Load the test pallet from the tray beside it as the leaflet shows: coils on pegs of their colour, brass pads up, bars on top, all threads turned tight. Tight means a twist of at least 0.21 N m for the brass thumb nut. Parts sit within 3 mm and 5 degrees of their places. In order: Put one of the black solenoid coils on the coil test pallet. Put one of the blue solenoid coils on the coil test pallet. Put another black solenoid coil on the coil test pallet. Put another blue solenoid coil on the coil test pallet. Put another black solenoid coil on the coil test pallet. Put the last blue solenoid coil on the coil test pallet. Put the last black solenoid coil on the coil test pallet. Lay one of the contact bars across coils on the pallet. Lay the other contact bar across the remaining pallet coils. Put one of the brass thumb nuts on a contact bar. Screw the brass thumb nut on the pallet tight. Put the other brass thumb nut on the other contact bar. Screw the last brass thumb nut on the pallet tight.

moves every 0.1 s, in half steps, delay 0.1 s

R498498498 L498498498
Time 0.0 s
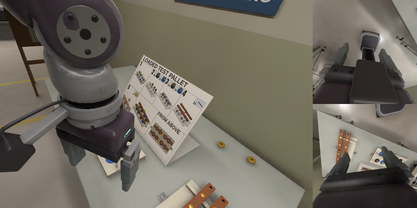C535 R484565286500600500407500536094e440457265 L352562363499600500593500464094e332456318

B502502497
B507509489
B514517479
B520525469
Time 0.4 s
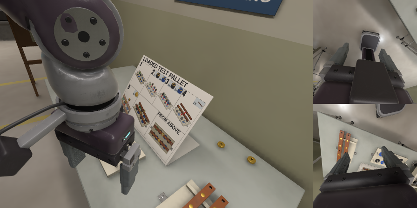C535 R484565285500600500407500538094e440457266 L353562364499600500593501462094e332456321

B527533460
B532539452
B537544445
B540547441
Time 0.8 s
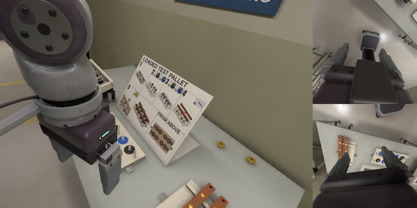C535 R477564286500600500413500550094e432456271 L358562382499600500587500450094e332456338

B542549438
B543550436
B543549437
B541548440
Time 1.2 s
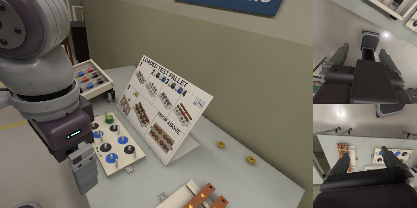C535 R470565287500600500425500566094e423457281 L371562405499600500576501434094e337456366

B537544445
B533539451
B527533459
B521526467
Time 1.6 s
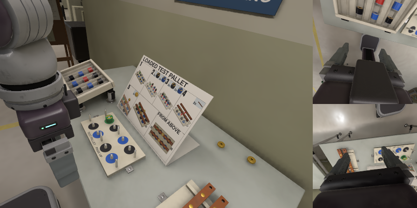C535 R463564291500600500436501577094e416457292 L385562422499600500564500423094e345456390

B515518477
B508510488
hold
hold
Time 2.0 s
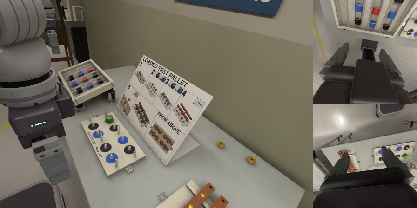C535 R461565292500600500441501581094e413456297 L390562428499600500559500420094e350456399

hold
hold
hold
hold
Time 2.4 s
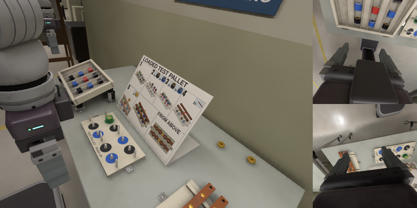C535 R461565291500600500441500581094e413457297 L390562427499600500559501420094e350456400

hold
hold
hold
hold
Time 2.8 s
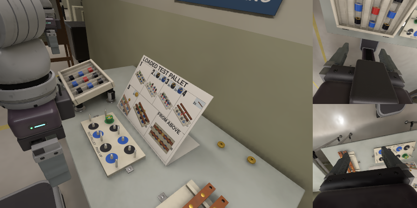C535 R461565291500600500441500580094e413457297 L390562427499600500559500420094e350456400

R494500518500510502460 L502508498496488499460
R488504537501522506460 L507518494493474495460
R480510561501536512460 L515530493488456492463
R474514581501548516490 L522540487481440490500
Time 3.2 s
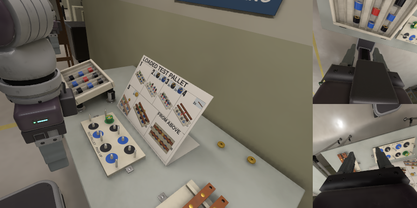C535 R460566296497600500451498587052e414457298 L392565426502600496570496429041e351457401

R473514592504554518500 L524546487479434488500
R471514596504556518500 L524546487481430488500
R472514598504556520500 L526546486481428488500
R473514596506556519500 L526544486481430486500
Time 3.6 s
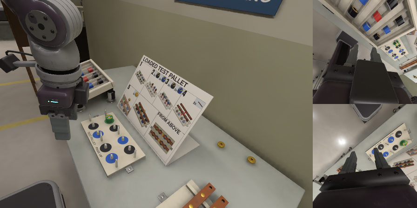C535 R455569317485599505490493599052e417459307 L398575423514598486595482473040e356463406

R473514596506558517500 L524546489479430486500
R474514598504558518500 L524546489479432488500
R474514600506556517500 L525546491481434488500
R476514597506556517500 L525546491483440489500
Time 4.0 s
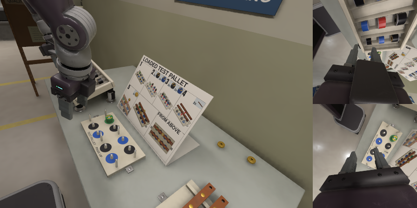C535 R450573338476596516534493594052e421463315 L405586420531593482593474527040e359470410

R475514595506556517500 L523546491488454490500
R479512594506554517500 L521542491492470493500
R481510584505548515500 L515530493497484497500
R485508565504538511500 L507518496500494498500
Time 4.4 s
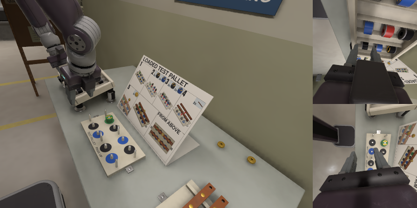C535 R445576357473592527566497575052e422468324 L410595419540590485579473555040e362480410

R488504541504526507500 L502508498500498498500
R494500522503514503500
R498498509
R500498502502502500500
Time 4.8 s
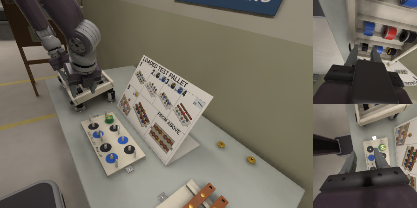C535 R443578367474590534580501560052e422469328 L411598418542590486577473557040e363483409

L500498498
hold
R498498498
hold
hold
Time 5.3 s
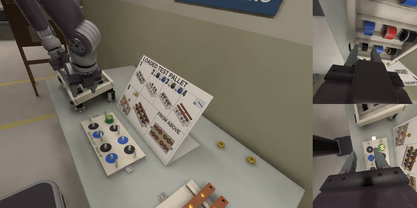C535 R444578367474590535580500560052e422470328 L411598418542590486577473557040e363483409

hold
R498498498
R496496499 L496498499
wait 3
L503502495
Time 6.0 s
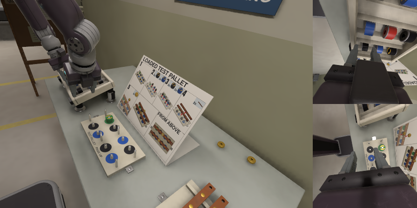C535 R443577367474590535580500560052e422469328 L411598418542590486577473557040e363483409

L509508492
L512512487
L513516485
L516520486500498500500
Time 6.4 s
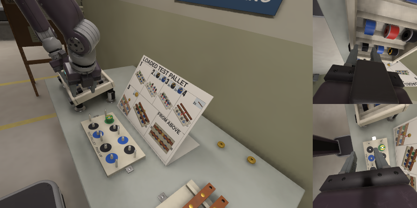C535 R443577367474590535580500560052e422469328 L413599417541590486577473557040e364484409

L514520489
L511516494
L505510497
L500504498
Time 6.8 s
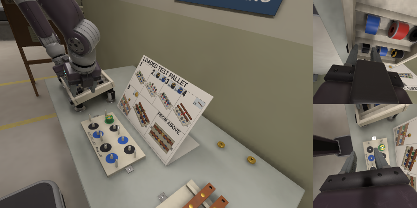C535 R443577367474590535580500560052e422469328 L416603415541590486577473558040e368489407

L498500498
hold
hold
L498498500500500500460
